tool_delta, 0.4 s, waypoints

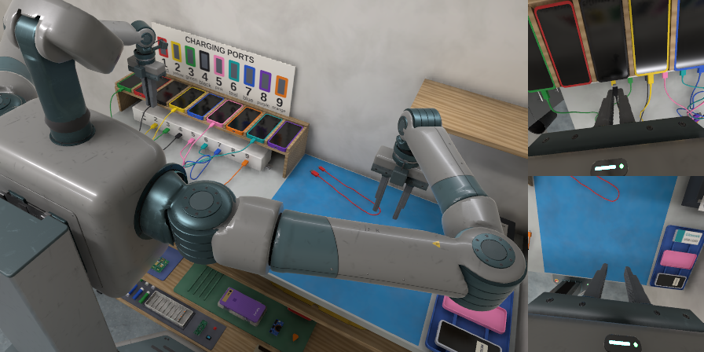R 356 742 694, 0 100 0, 88 0 -48, 40. L -358 852 1279, 0 100 -1, 88 0 -48, 11. Base. Camera 1839, 4 68 73, 100 -6 0

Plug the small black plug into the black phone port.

R500500500 L502501503500501500489 B500500500
